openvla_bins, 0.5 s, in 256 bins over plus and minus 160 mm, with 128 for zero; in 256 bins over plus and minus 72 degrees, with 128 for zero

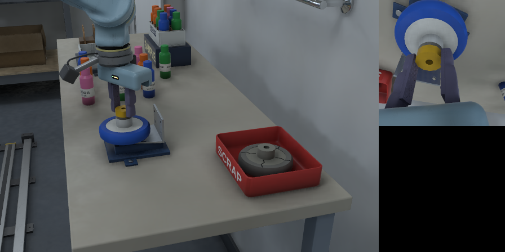R -139 -40 871, 0 90 43, -78 -27 57, 30. Camera 435, 0 -90 -43

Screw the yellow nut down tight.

137 126 132 128 215 170 0
